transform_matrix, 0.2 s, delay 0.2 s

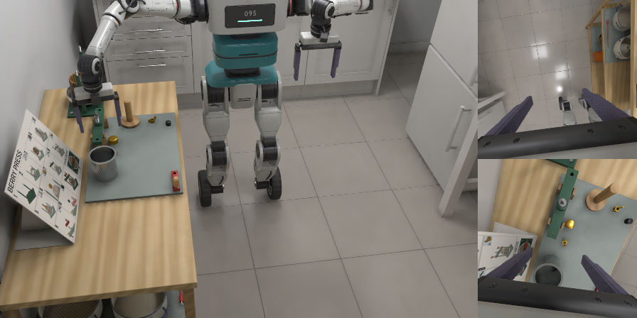R 470 -612 170, 0 0 -100, -17 99 0, 126. L 491 181 335, 0 0 -100, 0 -100 0, 128. Base. Camera 2064 -364 1354, -74 13 -66, 16 99 1
right matrix: -0.986 -0.166 -0.004 0.470 -0.166 0.986 -0.002 -0.612 0.005 -0.001 -1.000 0.170; gripper: 0.126
left matrix: 1.000 0.001 0.004 0.491 0.001 -1.000 0.000 0.181 0.004 0.000 -1.000 0.335; gripper: 0.128
base: 0.000 0.000 0.000

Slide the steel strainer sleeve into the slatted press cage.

right matrix: -0.986 -0.167 -0.006 0.471 -0.167 0.986 -0.002 -0.611 0.007 -0.001 -1.000 0.170
left matrix: 1.000 0.001 0.001 0.492 0.001 -1.000 0.000 0.181 0.001 0.000 -1.000 0.335
base: 0.088 0.000 0.000
